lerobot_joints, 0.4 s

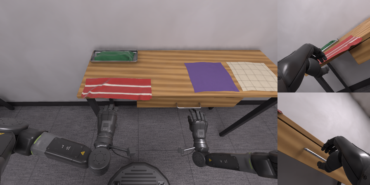R joints 31 48 -102 81 -83 -93 148, 419 -294 748, 95 0 -31, 31 0 95, 38, tips 15 20 124, 21 73 126, 4 73 125, -13 74 122, -28 76 109. L joints 51 39 -112 131 -45 -101 102, 365 109 855, 69 -1 -73, -73 0 -69, 21, tips 15 -29 124, 21 -65 125, 4 -64 125, -13 -65 121, -27 -67 109. Torso joints 295. Base. Head 0 50. Camera 86 -1 1379, 61 0 -79, 0 -100 0
{"right_j1.pos": 30.9, "right_j2.pos": 47.8, "right_j3.pos": -101.8, "right_j4.pos": 80.9, "right_j5.pos": -82.8, "right_j6.pos": -93.5, "right_j7.pos": 148.0, "right_grip.pos": 40, "right_thumb_x.pos": 15.0, "right_thumb_y.pos": 20.1, "right_thumb_z.pos": 124.4, "right_index_x.pos": 21.2, "right_index_y.pos": 73.4, "right_index_z.pos": 125.5, "right_middle_x.pos": 3.7, "right_middle_y.pos": 73.1, "right_middle_z.pos": 125.4, "right_ring_x.pos": -12.7, "right_ring_y.pos": 74.0, "right_ring_z.pos": 121.7, "right_little_x.pos": -27.9, "right_little_y.pos": 75.7, "right_little_z.pos": 109.1, "left_j1.pos": 50.7, "left_j2.pos": 39.2, "left_j3.pos": -111.9, "left_j4.pos": 130.9, "left_j5.pos": -44.9, "left_j6.pos": -101.3, "left_j7.pos": 102.3, "left_grip.pos": 22, "left_thumb_x.pos": 14.7, "left_thumb_y.pos": -28.7, "left_thumb_z.pos": 124.1, "left_index_x.pos": 21.2, "left_index_y.pos": -64.5, "left_index_z.pos": 125.1, "left_middle_x.pos": 4.4, "left_middle_y.pos": -64.2, "left_middle_z.pos": 125.2, "left_ring_x.pos": -13.0, "left_ring_y.pos": -65.2, "left_ring_z.pos": 121.3, "left_little_x.pos": -27.4, "left_little_y.pos": -66.6, "left_little_z.pos": 109.4, "t1.pos": 295.2, "forward.pos": 0.0, "left.pos": 0.0, "turn_left.pos": 0.0, "pan.pos": 0.0, "tilt.pos": 50.0}

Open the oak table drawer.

{"right_j1.pos": 31.8, "right_j2.pos": 46.5, "right_j3.pos": -101.0, "right_j4.pos": 78.6, "right_j5.pos": -82.1, "right_j6.pos": -91.7, "right_j7.pos": 149.0, "right_grip.pos": 27, "right_thumb_x.pos": 15.0, "right_thumb_y.pos": 26.1, "right_thumb_z.pos": 124.4, "right_index_x.pos": 21.2, "right_index_y.pos": 67.4, "right_index_z.pos": 125.5, "right_middle_x.pos": 3.7, "right_middle_y.pos": 68.1, "right_middle_z.pos": 125.4, "right_ring_x.pos": -12.7, "right_ring_y.pos": 67.1, "right_ring_z.pos": 121.7, "right_little_x.pos": -28.0, "right_little_y.pos": 68.7, "right_little_z.pos": 109.1, "left_j1.pos": 50.7, "left_j2.pos": 39.2, "left_j3.pos": -111.9, "left_j4.pos": 130.9, "left_j5.pos": -44.9, "left_j6.pos": -101.3, "left_j7.pos": 102.3, "left_grip.pos": 21, "left_thumb_x.pos": 15.0, "left_thumb_y.pos": -28.4, "left_thumb_z.pos": 124.0, "left_index_x.pos": 20.7, "left_index_y.pos": -63.9, "left_index_z.pos": 124.8, "left_middle_x.pos": 4.5, "left_middle_y.pos": -64.1, "left_middle_z.pos": 125.2, "left_ring_x.pos": -13.0, "left_ring_y.pos": -65.3, "left_ring_z.pos": 121.3, "left_little_x.pos": -27.4, "left_little_y.pos": -66.8, "left_little_z.pos": 109.4, "t1.pos": 295.2, "forward.pos": 0.1, "left.pos": 0.1, "turn_left.pos": 0.0, "pan.pos": 0.1, "tilt.pos": 49.9}
